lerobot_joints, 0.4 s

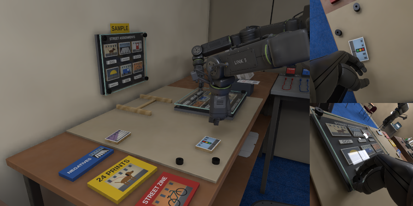R joints 78 48 -100 51 132 -81 -110, 537 -346 60, 0 0 -100, -22 98 0, 18, tips 13 24 105, 20 53 106, 5 54 105, -8 34 56, -18 33 50. L joints 91 68 -110 118 91 -60 149, 429 206 100, 13 -78 -61, 15 -59 79, 14, tips 13 -26 104, 20 -52 105, 6 -53 106, -8 -34 55, -18 -33 50. Torso joints 723. Base. Camera 391 951 394, 30 -90 -32, -95 -31 -2
{"right_j1.pos": 78.1, "right_j2.pos": 48.0, "right_j3.pos": -99.5, "right_j4.pos": 50.5, "right_j5.pos": 132.3, "right_j6.pos": -80.7, "right_j7.pos": -109.8, "right_grip.pos": 22, "right_thumb_x.pos": 12.9, "right_thumb_y.pos": 23.5, "right_thumb_z.pos": 104.8, "right_index_x.pos": 19.7, "right_index_y.pos": 53.3, "right_index_z.pos": 105.7, "right_middle_x.pos": 5.4, "right_middle_y.pos": 54.2, "right_middle_z.pos": 105.3, "right_ring_x.pos": -8.5, "right_ring_y.pos": 34.0, "right_ring_z.pos": 55.6, "right_little_x.pos": -18.0, "right_little_y.pos": 33.1, "right_little_z.pos": 50.3, "left_j1.pos": 90.6, "left_j2.pos": 67.9, "left_j3.pos": -109.7, "left_j4.pos": 118.2, "left_j5.pos": 91.2, "left_j6.pos": -60.4, "left_j7.pos": 148.9, "left_grip.pos": 17, "left_thumb_x.pos": 12.8, "left_thumb_y.pos": -25.9, "left_thumb_z.pos": 104.3, "left_index_x.pos": 20.2, "left_index_y.pos": -52.4, "left_index_z.pos": 105.0, "left_middle_x.pos": 5.7, "left_middle_y.pos": -52.7, "left_middle_z.pos": 105.5, "left_ring_x.pos": -8.5, "left_ring_y.pos": -33.9, "left_ring_z.pos": 55.3, "left_little_x.pos": -18.0, "left_little_y.pos": -32.9, "left_little_z.pos": 50.2, "t1.pos": 723.3, "forward.pos": 0.0, "left.pos": 0.0, "turn_left.pos": 0.0}

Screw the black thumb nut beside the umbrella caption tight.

{"right_j1.pos": 78.1, "right_j2.pos": 58.4, "right_j3.pos": -100.2, "right_j4.pos": 67.2, "right_j5.pos": 131.9, "right_j6.pos": -59.8, "right_j7.pos": -85.3, "right_grip.pos": 1, "right_thumb_x.pos": 14.0, "right_thumb_y.pos": 36.3, "right_thumb_z.pos": 100.3, "right_index_x.pos": 18.8, "right_index_y.pos": 47.2, "right_index_z.pos": 103.2, "right_middle_x.pos": 5.4, "right_middle_y.pos": 50.2, "right_middle_z.pos": 103.1, "right_ring_x.pos": -8.5, "right_ring_y.pos": 34.0, "right_ring_z.pos": 52.3, "right_little_x.pos": -17.0, "right_little_y.pos": 33.1, "right_little_z.pos": 48.1, "left_j1.pos": 90.6, "left_j2.pos": 67.9, "left_j3.pos": -109.7, "left_j4.pos": 118.2, "left_j5.pos": 91.2, "left_j6.pos": -60.3, "left_j7.pos": 148.9, "left_grip.pos": 17, "left_thumb_x.pos": 13.1, "left_thumb_y.pos": -25.6, "left_thumb_z.pos": 104.3, "left_index_x.pos": 20.2, "left_index_y.pos": -52.5, "left_index_z.pos": 105.1, "left_middle_x.pos": 5.5, "left_middle_y.pos": -53.2, "left_middle_z.pos": 105.5, "left_ring_x.pos": -8.5, "left_ring_y.pos": -34.1, "left_ring_z.pos": 54.9, "left_little_x.pos": -17.8, "left_little_y.pos": -33.0, "left_little_z.pos": 50.3, "t1.pos": 723.8, "forward.pos": 0.0, "left.pos": 0.0, "turn_left.pos": 0.0}
